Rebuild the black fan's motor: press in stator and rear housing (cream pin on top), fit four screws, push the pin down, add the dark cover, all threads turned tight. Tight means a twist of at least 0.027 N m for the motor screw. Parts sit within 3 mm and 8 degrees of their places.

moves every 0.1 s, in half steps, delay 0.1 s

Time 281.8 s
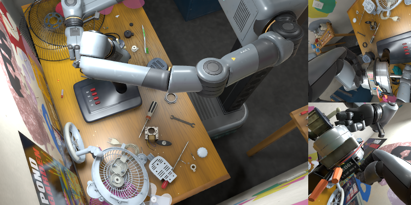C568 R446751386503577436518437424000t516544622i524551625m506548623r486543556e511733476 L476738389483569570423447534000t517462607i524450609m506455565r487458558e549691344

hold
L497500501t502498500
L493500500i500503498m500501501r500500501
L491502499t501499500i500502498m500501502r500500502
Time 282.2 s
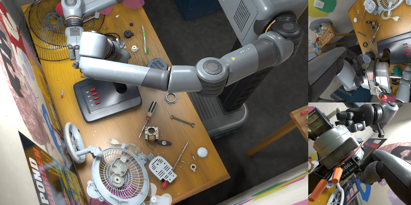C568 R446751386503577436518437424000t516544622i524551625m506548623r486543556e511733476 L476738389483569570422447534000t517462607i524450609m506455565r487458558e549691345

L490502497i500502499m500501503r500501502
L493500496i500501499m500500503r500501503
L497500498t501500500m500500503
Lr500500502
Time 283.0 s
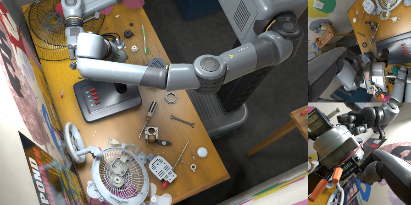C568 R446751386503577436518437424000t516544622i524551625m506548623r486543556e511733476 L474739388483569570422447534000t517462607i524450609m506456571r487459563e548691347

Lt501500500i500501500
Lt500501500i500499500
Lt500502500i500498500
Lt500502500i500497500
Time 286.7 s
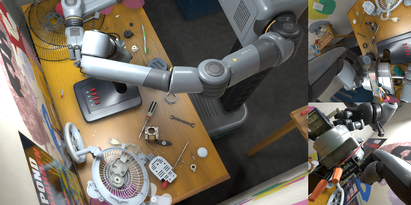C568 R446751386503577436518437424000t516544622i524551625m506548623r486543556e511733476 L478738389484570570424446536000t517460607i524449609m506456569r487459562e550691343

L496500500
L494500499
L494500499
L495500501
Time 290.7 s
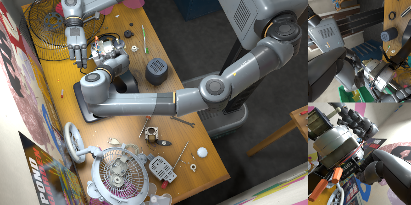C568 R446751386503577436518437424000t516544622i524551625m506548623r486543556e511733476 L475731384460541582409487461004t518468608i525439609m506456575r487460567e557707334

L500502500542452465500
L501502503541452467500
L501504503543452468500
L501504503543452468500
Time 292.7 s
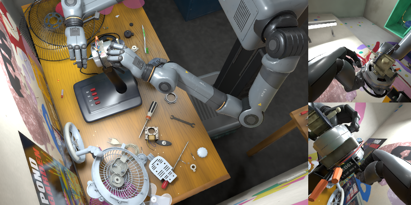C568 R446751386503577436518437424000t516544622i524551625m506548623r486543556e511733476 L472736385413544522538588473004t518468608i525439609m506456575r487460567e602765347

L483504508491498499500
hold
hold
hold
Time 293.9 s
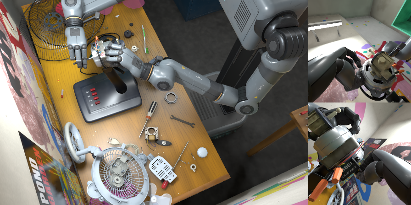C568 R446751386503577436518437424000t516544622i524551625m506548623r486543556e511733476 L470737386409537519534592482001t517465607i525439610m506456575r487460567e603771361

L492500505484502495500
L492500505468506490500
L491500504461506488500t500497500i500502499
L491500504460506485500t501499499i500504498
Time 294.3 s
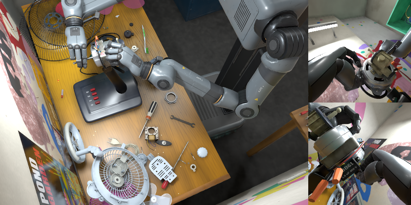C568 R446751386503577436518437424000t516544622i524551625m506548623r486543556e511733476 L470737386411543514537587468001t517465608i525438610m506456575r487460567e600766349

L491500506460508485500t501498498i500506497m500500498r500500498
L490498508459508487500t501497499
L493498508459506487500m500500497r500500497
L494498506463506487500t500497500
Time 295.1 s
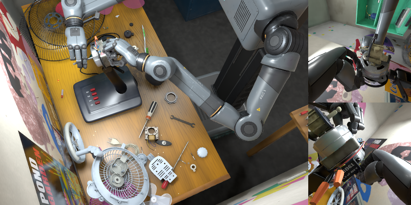C568 R446751386503577436518437424000t516544622i524551625m506548623r486543556e511733476 L469737387418558498544559432000t518466607i525443607m506456571r487459563e592744327

L495502504t500497499
L495502504498502499500t500499500
Lt500501500i500499500
L497502505503500499500
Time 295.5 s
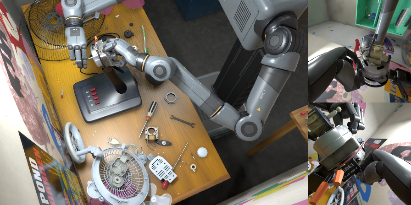C568 R446751386503577436518437424000t516544622i524551625m506548623r486543556e511733476 L469737387419558498544559432000t518466607i525444607m506456571r487459564e591743326

L498502503526498507500
L500502500551494512500
L500502496563494515500
L500502496562494514500
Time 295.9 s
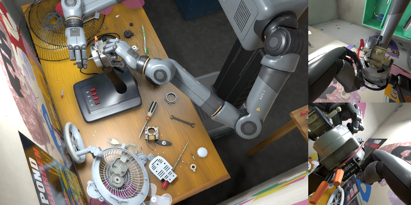C568 R446751386503577436518437424000t516544622i524551625m506548623r486543556e511733476 L469737387416553510542576450002t518468606i525443607m506456571r487459564e597758338

L499502497539496509500t501498500
hold
hold
L499500502
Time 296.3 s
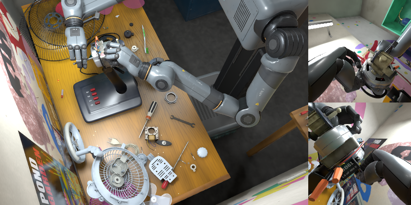C568 R446751386503577436518437424000t516544622i524551625m506548623r486543556e511733476 L469737386413545519539587469002t518467606i525443607m506456571r487459564e600765347

hold
Ri499483493 Lt499499501i500498502m500500504r500501503
L500500504509494508500t499496501i500502502
L502502504519484519500
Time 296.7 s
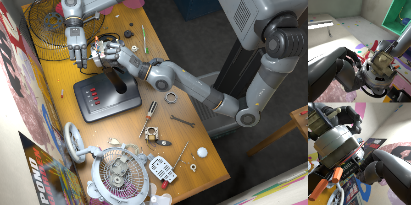C568 R446751386503577436518437424000t516544622i524551625m506548623r486543556e511733476 L469737386413545519538587470002t518467607i525442608m506456574r487460565e601767350

Rt504528486 L501504503516482519500t500496501i500504501
L498502503506488513500t500496500i499505500
L497502501501494505500t500501501i499505500
Lt501498499i500502498m500500499
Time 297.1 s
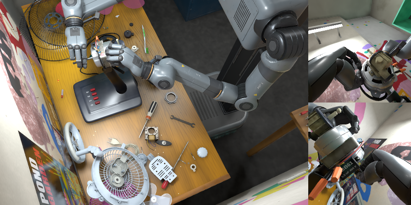C568 R446751386503577436518437424000t516544622i524551625m506548623r486543556e511733476 L470737386407533514531593482000t517464607i525446609m506456575r487460566e603773367

L496502500500498500500t502491495i499507494m500500497r500500498
Lt503485492i499512490r500500497
L496500502488502497500t503485492i499513490m500500497r500500497
L495498504472504492500t503484492i499515490m500500497r500500497
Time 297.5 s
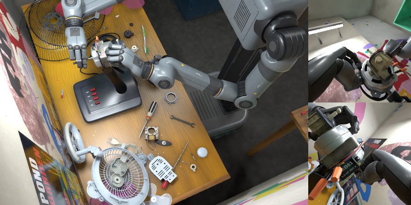C568 R446751386503577436518437424000t516544622i524551625m506548623r486543556e511733476 L470737386407534512531593481000t517464607i525446609m506456572r487460564e603773365

L495496504462506489500m500500497r500500497
L497496505459508487500m500500497r500500497
L496498507459508487500m500500497r500500497
L496498507459506487500
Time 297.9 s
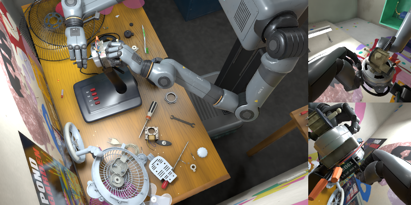C568 R446751386503577436518437424000t516544622i524551625m506548623r486543556e511733476 L470737386410544506537582456000t517464607i524447609m506456569r487460560e599764346

Rt504528485 L496498507460506485500i499514490m500500497r500499498
L495500509462506486500
L495502504471506490500t503483491m500500497r500499498
hold
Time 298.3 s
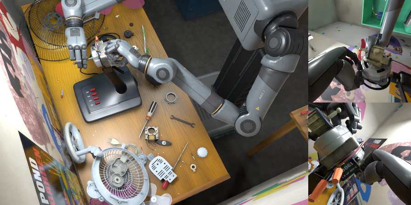C568 R446751386503577436518437424000t515544622i524551625m506548623r486543556e511733476 L470737387415552496541563434000t517464608i524447608m506456565r487459558e593749330

L496504502
Li499513491m500499499r500498499
Lt502485492i499512492
L497504505497500501500t501493497i500506497r500500501
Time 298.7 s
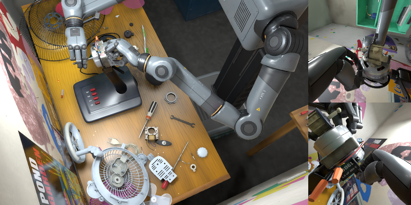C568 R446751386503577436518437424000t516544622i524551625m506548623r486543556e511733476 L470737386415553496541561432000t518464608i524447608m506455563r486457556e593748329

Lt500501500i500499500m500501501r500502501
hold
L498504503t500502500i500498500
L499504502519500500500t500503500i500496500
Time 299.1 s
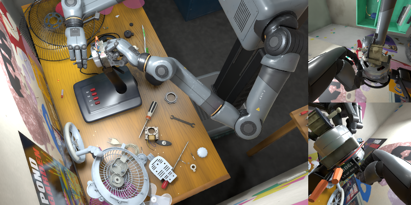C568 R446751386503577436518437424000t516544622i524551625m506548623r486543556e511733476 L469737386415552495541560431000t518465607i524447608m506456564r487459557e593749330

L500504500547498503500t500505501i501494501
L502504497564498506500t500506501i501494501
L501504494568498508500
L501502494548498506500t500502500
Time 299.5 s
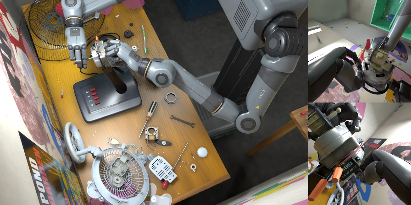C568 R446751386503577436518437424000t516544622i524551625m506548623r486543556e511733476 L469737387413548515539584462006t518471608i525441609m506456564r487459557e599762343

Lt500498500i500499500m500500505r500501504
L500500500503500502500
Lm500500503r500500503
Lm500500501
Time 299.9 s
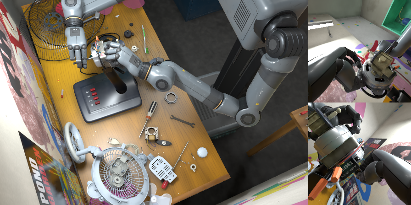C568 R446751386503577436518437424000t516544622i524551625m506548623r486543556e511733476 L470737386413545519538587470005t518469608i525440609m506456569r487460561e600765347

Rt504528485 Li500501500m500500506r500500506
L500502500501496503500t500495500i500505500
L500504500502490508500
L499504502501490510500i499505500
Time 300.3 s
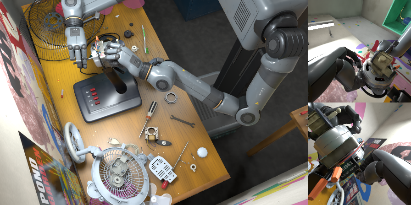C568 R446751386503577437518437424000t516544622i524551625m506548623r486543556e511733476 L470738386411543516537588472000t518466608i525444609m506456574r487460566e601768352

L498500503499494509500t499497500i499505500
L496500502500496504500t500497500i500499500
Lt500496500i500499500
Ri499484493 Lt500496500
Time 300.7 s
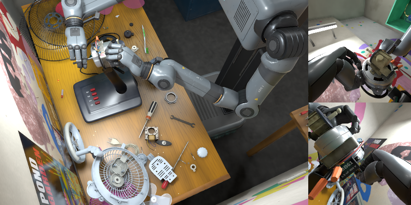C568 R446751386503577436518437424000t516544622i524551625m506548623r486543556e511733476 L470737386409539513535590473000t517464608i525445609m506456574r487460567e602770357

Lt500496500
Lt500496500
Lt500496500
Rt504529485
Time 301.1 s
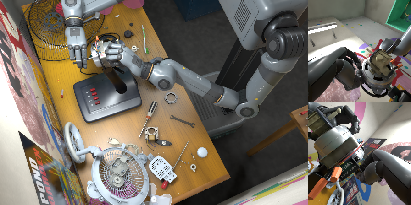C568 R446751386503577436518437424000t515544622i524551625m506548623r486543556e511733476 L470738386409539513535590473000t517462607i525444609m506456574r487460567e602770357

Lt500496500
Lt501497498i500505497r500500499
L495498504490502497500t501491495i499511494m500500497r500500497
L494498506478504494500t503485491i499515490
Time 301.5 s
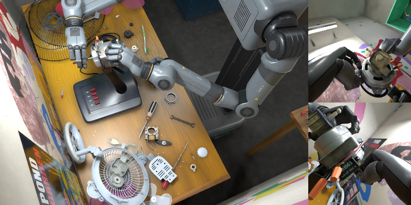C568 R446751386503577436518437424000t515544622i524551625m506548623r486543556e511733476 L470737386409540513535589471000t517463607i525445609m506456574r487460565e602769356

L495498504470506491500t503484491m500500497r500500497
L495500504468506490500m500500497r500500497
L494500506467506489500m500500497r500500497
L496500507467504489500m500500497r500500497
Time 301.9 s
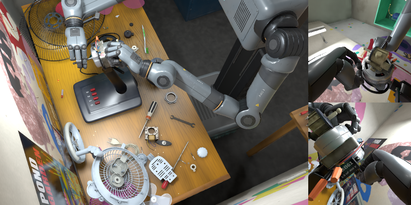C568 R446751386503577436518437424000t515544622i524551625m506548623r486543556e511733476 L470737386412548506539578450000t518463607i525445609m506456569r487460561e598760341

L496500507470504489500m500500497r500500497
L494500506470506489500
L494502506470506489500m500500497r500499498
L494502506471504490500
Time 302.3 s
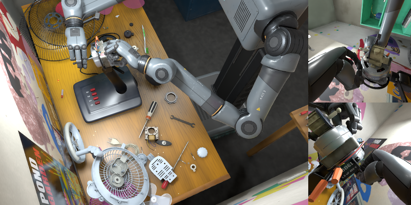C568 R446751386503577436518437424000t515544622i524551625m506548623r486543556e511733476 L470737386416555497542562433000t518463608i525446608m506456566r487459558e593747329

L495504504481504493500
L496506502490502497500t502483490m500499498r500499499
hold
hold
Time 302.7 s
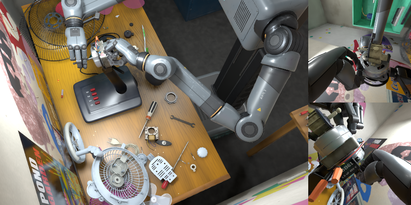C568 R446751386503577437518437424000t515544622i524551625m506548623r486543556e511733476 L470737386418556494543555428000t518463608i525446608m506455563r487458557e591742325

L497506505t501485491i499512492r500499499
L497506505497500498500t501493497i500506497
Lt500501500i500499500r500501500
L498506503503500499500r500501501
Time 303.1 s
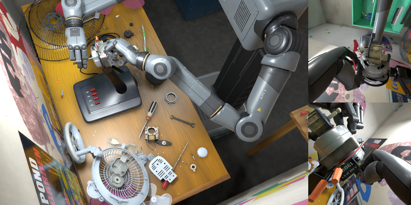C568 R446751386503577437518437424000t515544622i524551625m506548623r486543556e511733476 L469737386418557493543554428000t518463608i525446608m506455563r486458556e591742325

L499506502530498504500t500502500i500498500
L500504500559496510500t500503500i500497500
L502504497573494514500t500504501i500495501
L502504492569494514500t500504501
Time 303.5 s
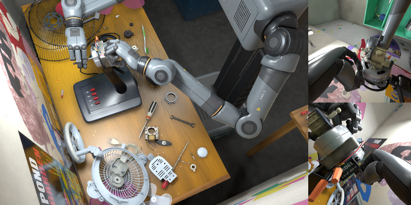C568 R446751386503577437518437424000t515544622i524551625m506548623r486543556e511733476 L470737386415551511541578453001t518466607i525443608m506455563r487458557e597758338

L501504494544496508500m500500501
Lt500502500i500499500
Lt500500499m500501504r500501503
Rt504529484 L501500498t500499500
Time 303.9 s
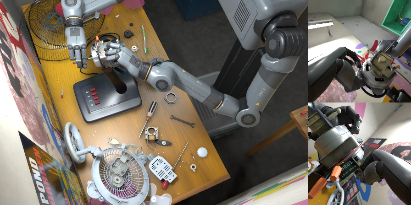C568 R446751386503577437517437424000t515544622i524551625m506548623r486543556e511733476 L470737386413546519539587470004t518469608i525441609m506455565r487459558e600765347

Lm500501505r500501505
L504502498499492509500i500499500m500500506r500501505
L509506489496480521500t499500500m500500506r500500505
R501498503 L507510488496480521500m500500504
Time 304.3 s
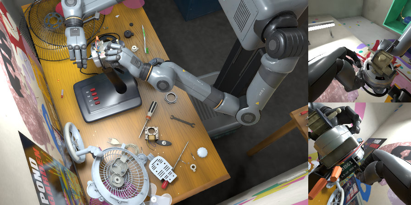C568 R446751386503577437517437424000t516544622i524551625m506548623r486543556e511733476 L470738384409539513535589471003t518468608i525440608m506456572r487460564e603769355

L503506495m500500502r500500502
L498506499m500500501
Ri499485494 L497508501m500500501
L498508503
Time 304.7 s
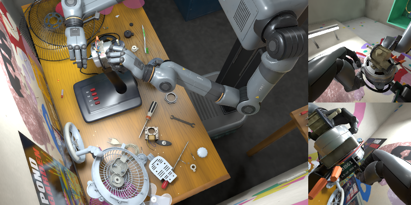C568 R446751386503577437518437424000t515544622i524551625m506548623r486543556e511733476 L471739383407535508531591472004t517468608i525438609m506456574r487460566e604772361

L499506506
L499506506
Li500502501
Li500503501
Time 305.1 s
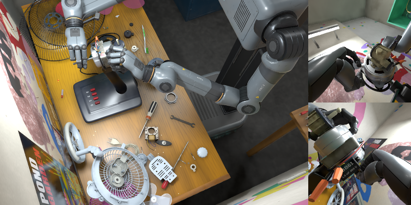C568 R446751386503577437518437424000t515544622i524551625m506548623r486543556e511733476 L471739383407535508531591472004t517468608i525438609m506456575r487460566e605772362

L497506505i500503500
Li500503500
hold
L496506507
Li500503500
L495508509i500503499
L495508509i500503499
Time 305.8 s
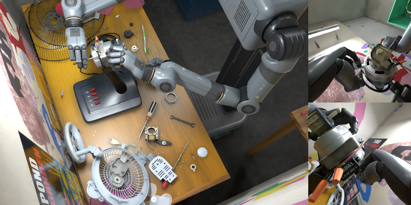C568 R446751386503577437518437424000t515544622i524551625m506548623r486543556e511733476 L471739383407535509531591473004t517468608i525439609m506456575r487460566e604772362

hold
hold
L497504505i500503500
L500500504
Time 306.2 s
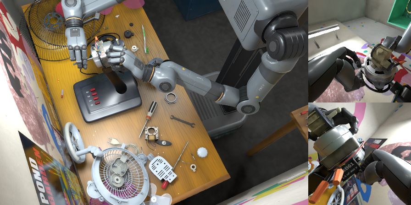C568 R446751386503577437518437424000t515544622i524551625m506548623r486543556e511733476 L471739383407535509531591473004t517468608i525439609m506456575r487460566e604772362

L501498503
L503496502
hold
hold
